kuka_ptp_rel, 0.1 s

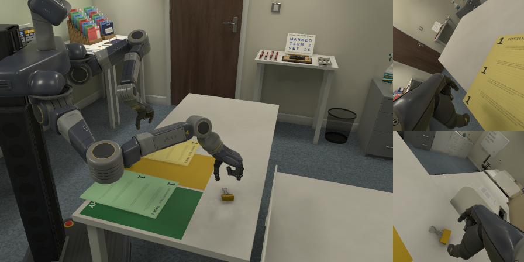R joints 49 78 -80 72 59 -62 28, 645 -312 851, 0 0 -100, 100 -7 0, 39, tips 15 10 124, 15 83 125, 7 44 75, -10 40 66, -21 39 60. L joints 16 108 -113 119 82 -101 141, 356 158 845, -14 20 -97, -70 -71 -5, 40, tips 15 -9 124, 15 -84 125, 6 -44 74, -10 -41 66, -21 -39 60. Torso joints 468. Base. Camera 384 -1192 1490, 14 88 -45, 99 -15 3

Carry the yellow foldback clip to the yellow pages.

R: PTP_REL {A1 0.26, A2 -1.39, A3 -1.21, A4 -1.15, A5 0.08, A6 2.42, A7 -1.79}
R: GRIP(38.4)
L: PTP_REL {A1 0.01, A2 -0.07, A3 -0.09, A4 0.01, A5 -0.10, A6 0.06, A7 0.03}
L: GRIP(40.0)
